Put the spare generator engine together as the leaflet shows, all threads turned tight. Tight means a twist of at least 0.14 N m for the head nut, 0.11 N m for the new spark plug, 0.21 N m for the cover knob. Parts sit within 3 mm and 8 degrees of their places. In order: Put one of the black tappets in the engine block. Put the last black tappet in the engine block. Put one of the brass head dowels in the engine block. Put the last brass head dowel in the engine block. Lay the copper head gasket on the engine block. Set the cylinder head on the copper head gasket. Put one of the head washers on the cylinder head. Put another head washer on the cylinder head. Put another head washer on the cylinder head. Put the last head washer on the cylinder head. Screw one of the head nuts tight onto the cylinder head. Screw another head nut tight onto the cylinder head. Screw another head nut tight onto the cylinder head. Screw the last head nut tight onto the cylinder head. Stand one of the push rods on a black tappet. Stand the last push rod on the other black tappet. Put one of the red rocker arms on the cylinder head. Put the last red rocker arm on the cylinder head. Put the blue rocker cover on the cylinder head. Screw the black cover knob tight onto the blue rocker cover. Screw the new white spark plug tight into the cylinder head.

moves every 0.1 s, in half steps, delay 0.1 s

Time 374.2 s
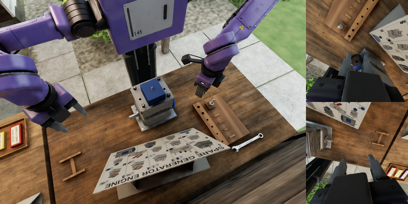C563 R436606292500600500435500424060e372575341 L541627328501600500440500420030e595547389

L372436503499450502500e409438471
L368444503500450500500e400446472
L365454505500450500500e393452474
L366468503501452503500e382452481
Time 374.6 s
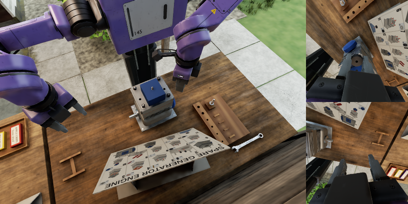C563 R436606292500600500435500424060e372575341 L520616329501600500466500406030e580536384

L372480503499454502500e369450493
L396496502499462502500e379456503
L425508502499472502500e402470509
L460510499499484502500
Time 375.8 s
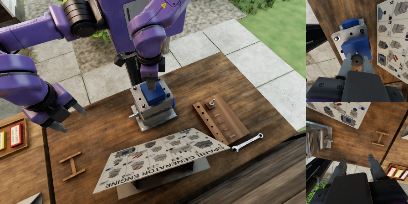C563 R436606292500600500435500424060e372575341 L495615330500600500496500400030e551526383

L502520501
L502520501
L500520500
L499518502
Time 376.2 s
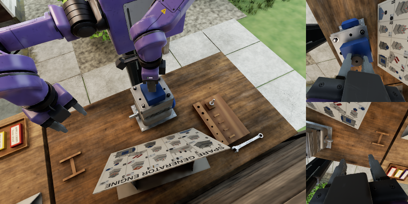C563 R436606292500600500435500424060e372575341 L496618330500600500496500400030e551527382

hold
hold
hold
hold
L500504500500544500500e522516484
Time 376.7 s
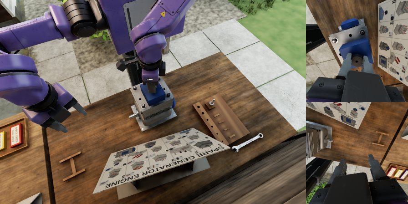C563 R436606292500600500435500424060e372575341 L496620330500600500496500400030e550528382

L500504500500588500500
L500504500500624500500e554544466
L499504502500634500500
L499504502502636501500e552556465
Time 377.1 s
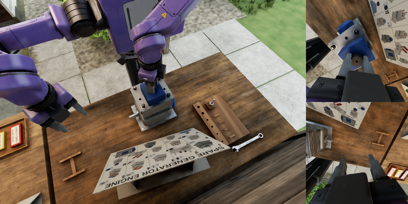C563 R436606292500600500435500424060e372575341 L496620330501600500459500409030e555531379

L499504502502636501500
L499504502502636501500e546564465
L499504502502636501500
L499504502502638501500e538566471
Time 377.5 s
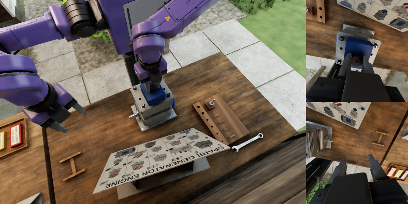C563 R436606292500600500435500424060e372575341 L496620329500600499406500465030e563540373

L499504502500638500500e531566472
L499504502500638500500
L499504502500636500500e523568476
L499504502501636498500
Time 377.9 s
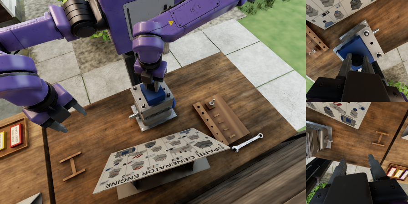C563 R436606292500600500435500424060e372575341 L496620329500600499409500542030e569550369

L499504502501636498500e517568481
L501504503500638500500
L501504503500638500500e512572483
L501504503500638500500
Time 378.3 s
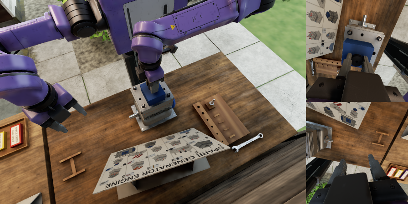C563 R436606292500600500435500424060e372575341 L496620330500600500466500594030e571560366

L501504503500636500500e503570486
L501504503500636500500e501566490
L499504502500636500500e499568491
L499504502500638500500e496568492
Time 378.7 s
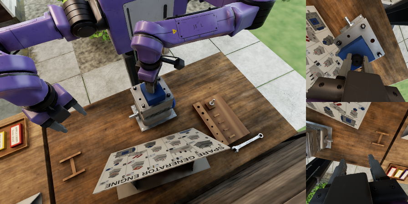C563 R436606292500600500435500424060e372575341 L496620330500600500543500590029e572571363

L499504502500638500500e490570492
L502504501500638500504
L502504501500636500500e488570498
L502504501500636500500
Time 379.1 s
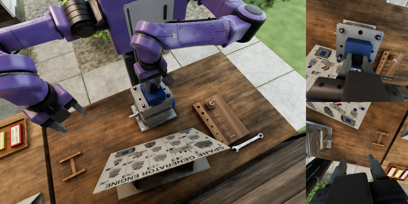C563 R436606292500600500435500424060e372575341 L496620330500600500595500532029e571582362

L502504501500636500500
L500504500500638500500e489534501
L500504500500638500500e497516501
L500504500500638500500e502502501
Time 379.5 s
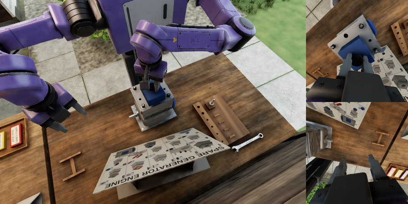C563 R436606292500600500435500424060e372575341 L496620330500600500590500455029e569590362

L500504500500638500500e500504500
L500504500500636500500e496508499
L500504500500636500500
L500504500501636498500
